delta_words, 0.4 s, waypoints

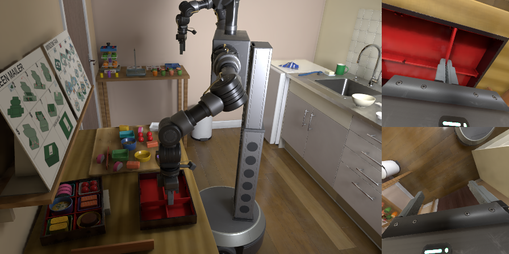R -51 405 2069, 0 100 0, -11 0 -99, 110. L -63 717 856, 0 100 0, 18 0 -98, 3. Base. Camera 753, 1 43 90, 100 -2 0

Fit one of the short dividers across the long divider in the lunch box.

R right 0 L left 1 down 3 away 2 tipaway 0 close 3 B500500500
